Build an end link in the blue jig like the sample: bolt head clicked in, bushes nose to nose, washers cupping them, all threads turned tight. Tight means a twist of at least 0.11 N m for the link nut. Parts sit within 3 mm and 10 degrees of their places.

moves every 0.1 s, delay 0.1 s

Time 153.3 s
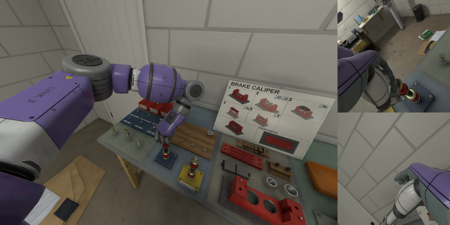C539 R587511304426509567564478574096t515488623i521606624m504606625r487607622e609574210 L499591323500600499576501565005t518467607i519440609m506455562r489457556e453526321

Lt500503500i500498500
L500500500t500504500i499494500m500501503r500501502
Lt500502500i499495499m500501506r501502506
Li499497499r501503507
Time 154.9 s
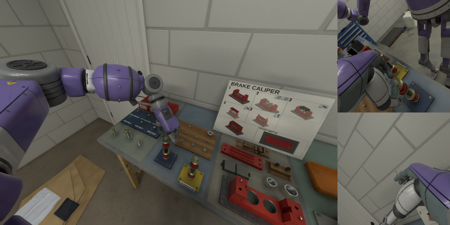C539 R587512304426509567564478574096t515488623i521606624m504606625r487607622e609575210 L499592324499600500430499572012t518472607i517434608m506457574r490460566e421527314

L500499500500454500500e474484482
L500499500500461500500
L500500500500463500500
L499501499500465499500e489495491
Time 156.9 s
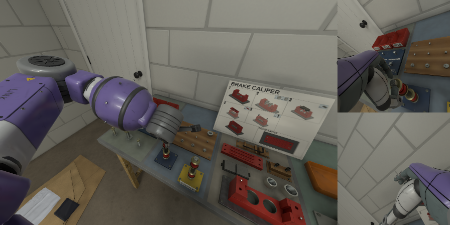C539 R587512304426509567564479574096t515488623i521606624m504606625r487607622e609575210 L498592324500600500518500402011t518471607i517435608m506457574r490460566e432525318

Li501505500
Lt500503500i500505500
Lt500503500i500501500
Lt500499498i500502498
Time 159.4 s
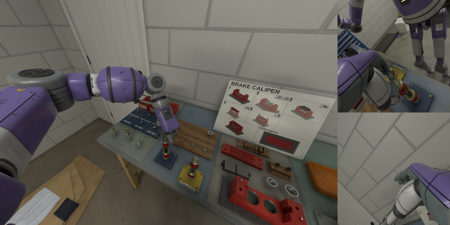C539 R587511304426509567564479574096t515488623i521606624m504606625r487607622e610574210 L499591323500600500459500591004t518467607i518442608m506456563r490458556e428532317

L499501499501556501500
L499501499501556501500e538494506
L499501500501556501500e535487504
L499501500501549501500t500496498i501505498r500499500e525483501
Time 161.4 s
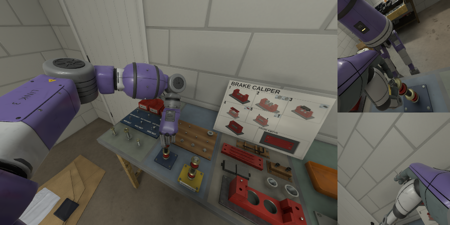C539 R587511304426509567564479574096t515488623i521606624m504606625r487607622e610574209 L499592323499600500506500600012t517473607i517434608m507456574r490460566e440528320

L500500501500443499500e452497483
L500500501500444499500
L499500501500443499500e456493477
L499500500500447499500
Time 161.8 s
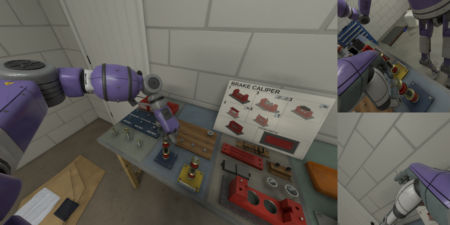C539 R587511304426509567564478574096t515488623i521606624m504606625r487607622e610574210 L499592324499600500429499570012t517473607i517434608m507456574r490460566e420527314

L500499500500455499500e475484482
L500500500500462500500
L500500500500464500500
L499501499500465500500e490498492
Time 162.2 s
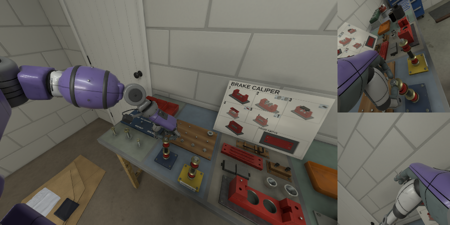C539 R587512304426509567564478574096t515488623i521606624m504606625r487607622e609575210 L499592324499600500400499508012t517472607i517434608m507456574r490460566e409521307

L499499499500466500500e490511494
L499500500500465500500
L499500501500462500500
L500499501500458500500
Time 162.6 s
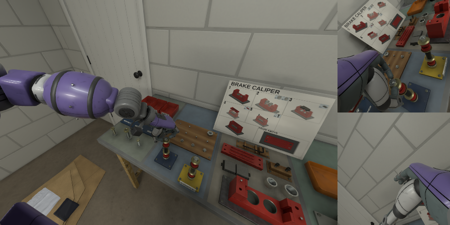C539 R587511304426509567564479574096t515488623i521606624m504606625r487607622e610574210 L499592324499600499409499459012t517472607i517434608m507456574r490460566e405523304

L500499501501454500500
L500500501501450500500e534502523
L500500500500446500500
L500500500500443501500e556502528
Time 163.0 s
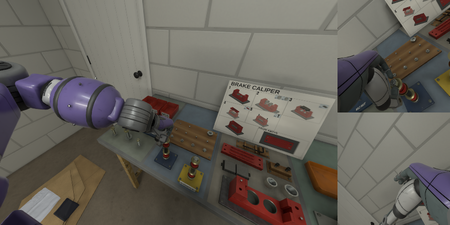C539 R587511304426509567564478574096t515488623i521606624m504606625r487607622e610574210 L498592324500600499454499411012t517472607i517434608m507456574r490460566e413525310

L500501499501451501500
L500500499501473501500
hold
hold
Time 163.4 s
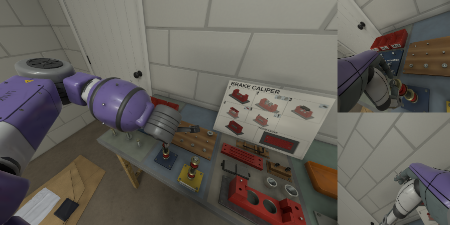C539 R587511304426509567564479574096t515488623i521606624m504606625r487607622e609574210 L498592324501600500517500402012t517472607i517434608m507456574r490460566e431527318

hold
Lt500495500i501505500
hold
Li501506500
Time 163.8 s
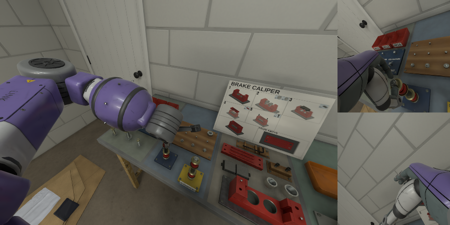C539 R587511304426509567564478574096t515488623i521606624m504606625r487607622e609574210 L498592324500600500518500402011t517472607i518435608m507456574r490460566e432527318

Lt500501500i500505500
Lt500503500i500505500
Lt500500498i500502498m500500499
Lt501495497i501503497m500500497r500499498
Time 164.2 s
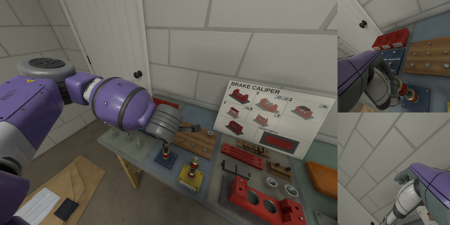C539 R587511304426509567564479574096t515488623i521606624m504606625r487607622e609574210 L498592324500600500518500402006t517470607i518442609m507456574r490460566e432527318

Lt501491496i501505496r500500497
L500500500500508500500t500493497m500500497r500500497
L501500501500527500500t500493497i501508496m500500497r500500497e475495490
L500500501500544500500m500500497r500500497
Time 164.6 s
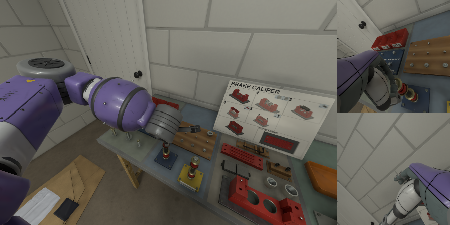C539 R587511304426509567564479574096t515488623i521606624m504606625r487607622e609574210 L498592324500600500514500401004t518467606i518441607m507456571r490460563e430527318

L500500500500551500500m500500497r500500497
L500501500500550500500m500500497r500499497e455498475
L500501500499550499500
L501501500499548499500m500500497r500499497e474492481
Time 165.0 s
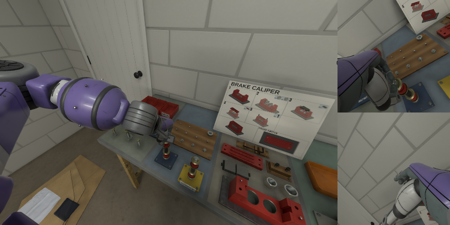C539 R588512304426509567564478574096t515488623i521606624m504606625r487607622e609575210 L499592324499600500448499415004t518467606i518441608m507456567r490459559e413525310

L501500500500542499500
L501500501500537499500
L500500501500534499500m500499498r500499499e502491500
L500500501500534499500
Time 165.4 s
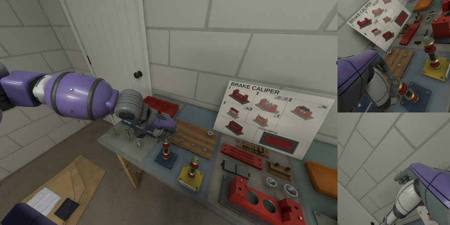C539 R588512304426509567564478574096t515488623i521606624m504606625r487607622e609575210 L499592324499600500407499463003t518467606i518441608m507456564r490458556e406522305

L501500501500534500500
L501500500500536500500e512506510
L501500499500542500500
L501500498500548499500
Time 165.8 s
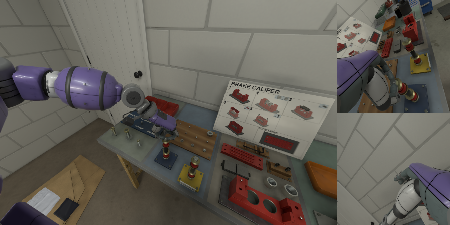C539 R587511304426509567564479574096t515488623i521606624m504606625r487607622e609574210 L499592324499600500401499512004t518467606i518441608m507455563r490457556e409522307

L501500498499549499500e531510519
L501500499500550500500
L501500499500552500500e543504520
L501500498500551500500
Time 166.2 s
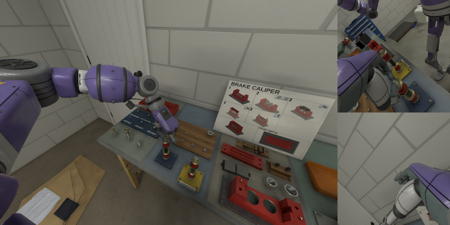C539 R587512304426509567564478574096t515488623i521606624m504606625r487607622e609575210 L499592324500600500434500575004t518467606i518441608m507455563r490457556e422526315

L500500498500551500500e542500513
L500501499501551500500
L499501499501552500500e541497508
L499501499501551501500
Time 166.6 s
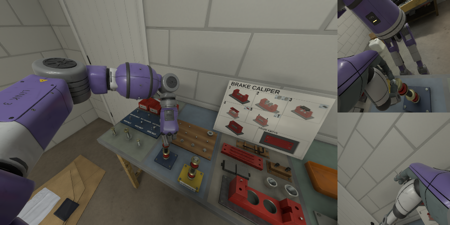C539 R587511304426509567564478574096t515488623i521606624m504606625r487607622e609574210 L499592323501600499505501600004t518467606i518441608m507455563r490457556e440527320

L499501500501551501500
L499501500501547500500t500496498i501506497e523494501
L499500501501527500500t500499499i500502499
L499500501501510501500t500501500i500499500
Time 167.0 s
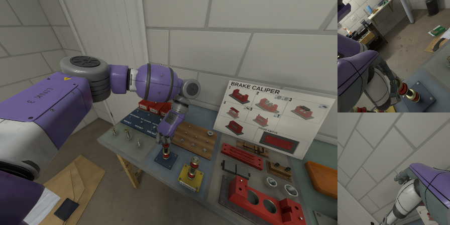C539 R587512304426509567564478574096t515488623i521606624m504606625r487607622e609575210 L499592323500600499574500567004t518467606i518441608m507455563r490457556e453525321

Lt500502500
Lt500503500i500498500
Lt500503501i500498500
Lt500504500i499494500m500501502r500501502
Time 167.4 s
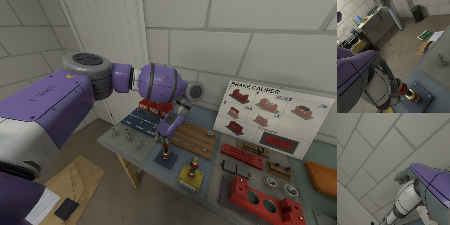C539 R587512304426509567564479574096t515488623i521606624m504606625r487607622e609575210 L499592323499600500576501564007t518469606i518439608m507455563r490457556e453525321

Lt500502500i499496500m500501506r500501505
Lr500501505
Lm500500506r500501506
L500500500500494500500m500500506r500501505
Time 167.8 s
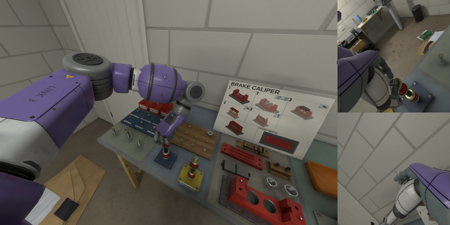C539 R587512304426509567564479574096t515488623i521606624m504606625r487607622e609575210 L499592323499600500576501565012t518472606i517434608m507456568r490459560e453525321

L501500500500474500500r500501504
L501501500500454500500e478505499
L500501501500445500500r500500501
L500499501500445500500e463502495
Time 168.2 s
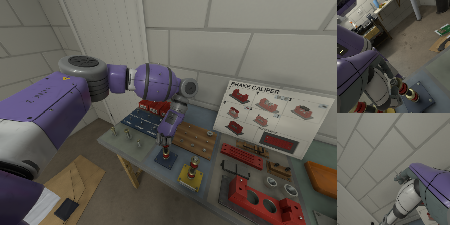C539 R587512304426509567564479574096t515488623i521606624m504606625r487607622e609575210 L499592323499600500548500588012t518472606i517434608m507456574r490460565e449526321

L500499501500443500500
L500499501500444499500e454499488
L500500501500443499500
L500500501500443500500e454494481
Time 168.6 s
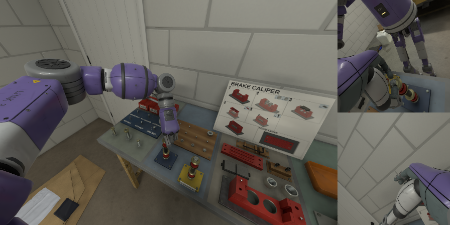C539 R587511304426509567564478574096t515488623i521606624m504606625r487607622e609574210 L499592323499600500468500595012t518472606i517434608m507456574r490460566e432527318

L499500501500444500500
L499499501501447499500
L500499500501452499500e472485481
L500499500500459499500
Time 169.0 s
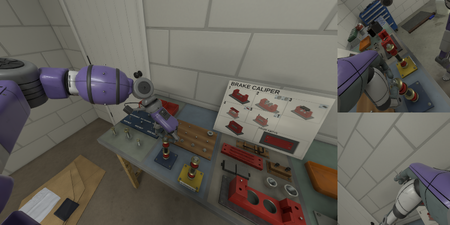C539 R587512304426509567564478574096t515488623i521606624m504606625r487607622e609575210 L499592324499600500409499541012t518472606i517434608m507456574r490460566e413525310

L500500500500464499500
L499500499500467500500
L499500498499467500500e492503494
L500500500500467500500
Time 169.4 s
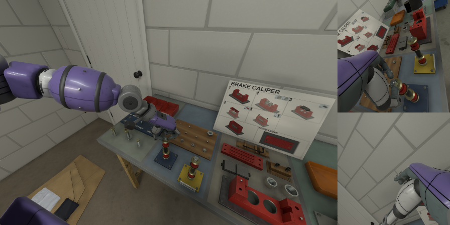C539 R587511304426509567564479574096t515488623i521606624m504606625r487607622e609574210 L499592324499600500401499486012t518472606i517434608m507456574r490460566e408518305

L499501501500465500500
L499500501500461500500
L500499501501457500500
L500499501501452500500
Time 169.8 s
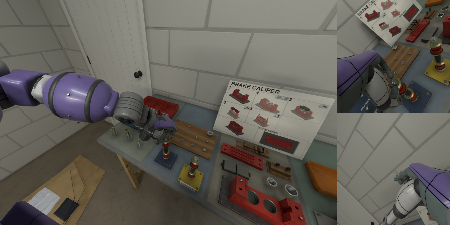C539 R587512304426509567564478574096t515488623i521606624m504606625r487607622e609574210 L498592324499600499421499438012t518472606i517434608m507456574r490460566e407522305

L500500500500447500500e542501526
L500500500500444500500
L500500499501445501500e557502525
L500500499501464501500
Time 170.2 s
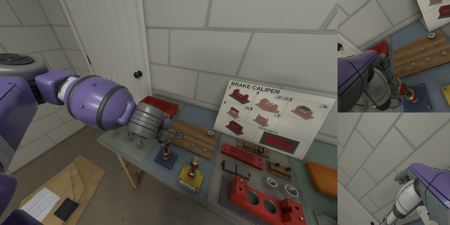C539 R587511304426509567564479574096t515488623i521606624m504606625r487607622e610574210 L498592324501600499486499401012t518472606i517434608m507456574r490460566e423524315

L500500499500486501500
hold
hold
Lt500498500i501503500
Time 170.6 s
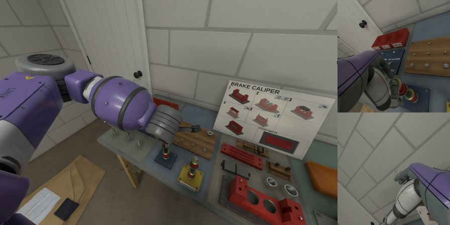C539 R587512304426509567564478574096t515488623i521606624m504606625r487607622e609575210 L498592324501600500518500402012t518472606i517434608m507456574r490460566e432525318

Lt500495500i501505500
Li501506500
Li501506500
Lt500498500i501506500
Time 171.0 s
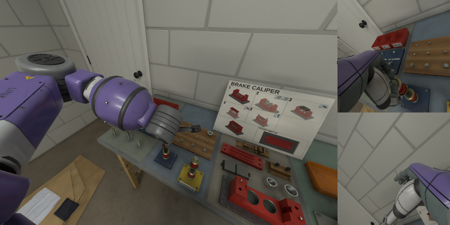C539 R587512304426509567564479574096t515488623i521606624m504606625r487607622e609575210 L498592324500600500518500402006t518468607i518439608m507456574r490460566e432525318

Lt500501499i500502498
Lt500498498i500504497m500500498r500500498
Lt501494496i501506495m500500497r500500497
L500500500500502500500m500500497
L500500501500521500500t500492497i501508497m500500497r500500497
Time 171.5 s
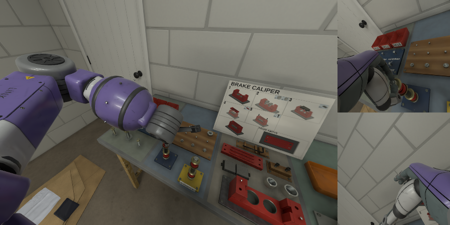C539 R587512304426509567564479574096t515488623i521606624m504606625r487607622e609575210 L498592324500600500518500402004t518468606i518441608m507456571r490460563e432525318

L500500502500543500500t500493497m500500497r500500497e457496483
L499500501500554500500m500500497
L500501500500555500500i502509496m500500497r500499497e451499473
L501501500500551499500
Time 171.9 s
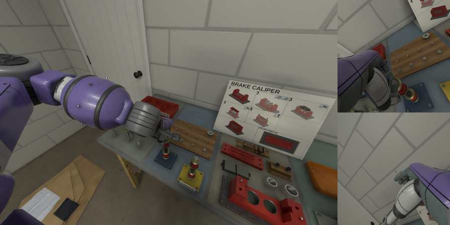C539 R587511304426509567564479574096t515488623i521606624m504606625r487607622e610574210 L498592324499600500457499410004t518467606i518441608m507456568r490460560e418523312

L501501500500547499500m500500497r500499497e477491482
L500501500500544499500
L500500500499537499500
L501500501499534499500m500499498r500499499
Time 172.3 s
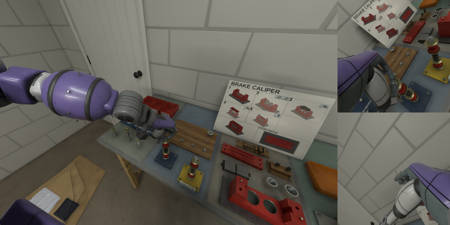C539 R587511304426509567564479574096t515488623i521606624m504606625r487607622e609574210 L498592324499600500410499456003t518467606i519441608m507456565r490458557e407520305

L501500502500532499500e504502503
L501500501501534500500e503517505
L500501500500537500500e506526508
L500501499500539499500e512525511
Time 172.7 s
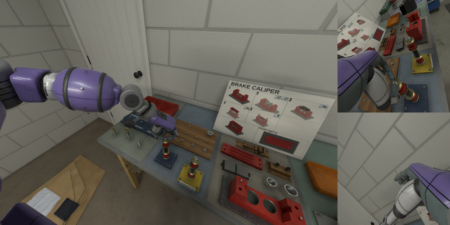C539 R587512304426509567564478574096t515488623i521606624m504606625r487607622e609575210 L499592324499600500400499505004t518467607i519442609m507455563r490457556e407522306

L501500499500545499500
L501500499500553500500
L501501499500556500500e542506523
L501501498500558500500
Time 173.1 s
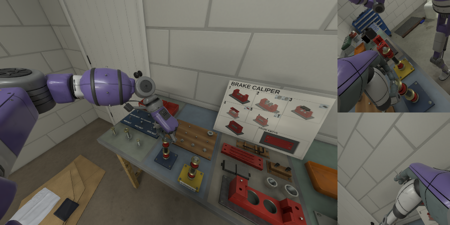C539 R587511304426509567564478574096t515488623i521606624m504606625r487607622e610574210 L499592324500600500427500568004t518467607i519442609m507455563r490457556e416530312

L500501498500556501500
L500501498500557501500e549498515
L500501499501557501500e547491511
L499501499501558501500
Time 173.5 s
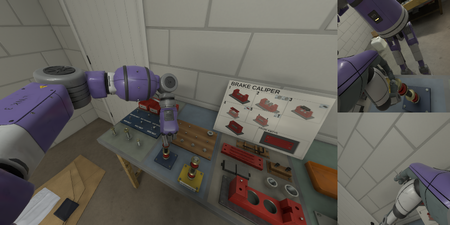C539 R587511304426509567564478574096t515488623i521606624m504606625r487607622e609574210 L499592323501600499513501599004t518467606i519442609m507455563r490457556e441530320

L499501500501556501500e535493504
L499501500501554500500t500495497i500507496e530484502
L499500500501536501500t500498499i500503499
L499500501501514501500t500501500i501500500
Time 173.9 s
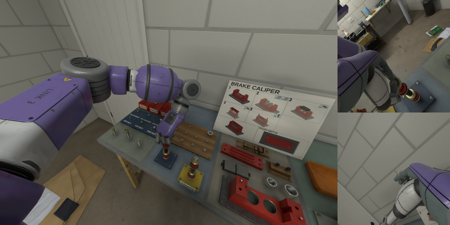C539 R587511304426509567564478574096t515488623i521606624m504606625r487607622e609574210 L499592323501600499572500569004t518467606i518441608m507455563r490457556e451527321

Li501499500
Lt500502500i500498500
Lt500503501i500498500
Lt499506500i499494499m500500501r500500501
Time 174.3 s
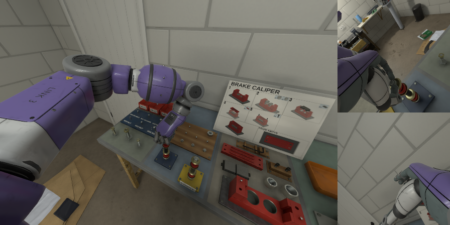C539 R587511304426509567564479574096t515488623i521606624m504606625r487607622e609574210 L499592323500600499576500565007t518469607i519439609m507455563r490457556e453526321

Lt499504500m500501505r500501505
Lt500501499m500500506r500501505
Lt500499500i499499500m499500506r500501505
L500500500500498500500m499500506r500501505
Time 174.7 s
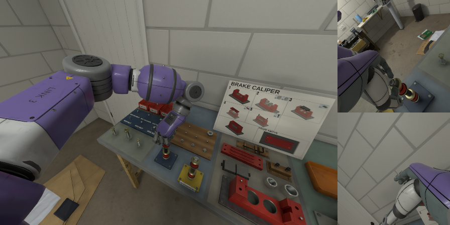C539 R587511304426509567564478574096t515488623i521606624m504606625r487607622e609574210 L499592323500600500576500565013t518473606i518434608m507456568r490458561e453526321

L500500500500479500500m500501505r500501504e493499500
L500501500500457500500r500501503
L500500501500447500500e472503498
L500500501500444500500m500500501
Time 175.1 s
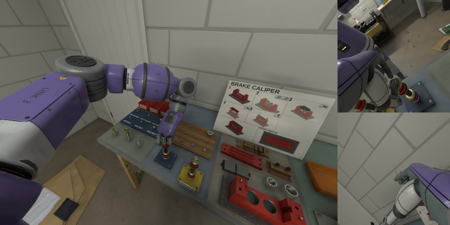C539 R587511304426509567564479574096t515488623i521606624m504606625r487607622e609574210 L499592323500600500543500590012t518472607i517434608m506457574r490460566e449526321

L501499501500444500500e460501492
L500500501499444500500
L500500502500443500500e453498485
L499501501500444500500
